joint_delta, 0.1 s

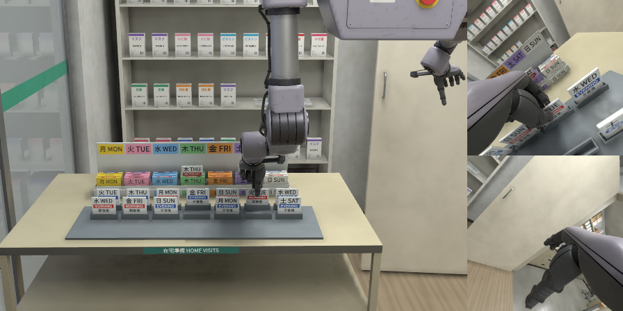R joints 65 13 7 124 25 -123, 768 -443 308, 25 -39 -89, 82 -40 41, 96, tips 15 -12 123, 26 105 124, 5 106 125, -16 106 122, -40 102 103. L joints -12 -2 83 2 -28 -5, 406 247 72, 11 -1 -99, -99 5 -11, 5, tips 15 -36 124, 21 -55 126, 5 -55 125, -11 -40 66, -27 -37 59. Torso joints 805. Base. Camera -1249 340 700, 95 -1 -30, -1 -100 0

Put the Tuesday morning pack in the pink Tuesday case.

R500500499500500500500 L500500497500502500495t500496500i499504500m500505500r500500500l500500500 B500500500
